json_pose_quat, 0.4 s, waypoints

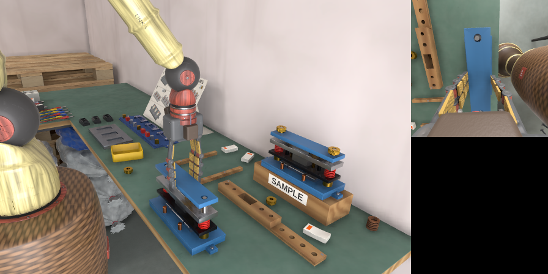R 414 20 147, 0 0 -100, -96 -29 0, 55. Base. Camera 248 -696 570, 28 88 -38, 96 -29 2
{"arm": {"position": [0.414, 0.020, 0.147], "rotation": [0.002, -0.802, 0.597, -0.001], "gripper": 0.055}, "base": [0.000, 0.000, 0.000]}

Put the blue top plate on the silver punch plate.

{"arm": {"position": [0.414, 0.020, 0.135], "gripper": 0.044}}
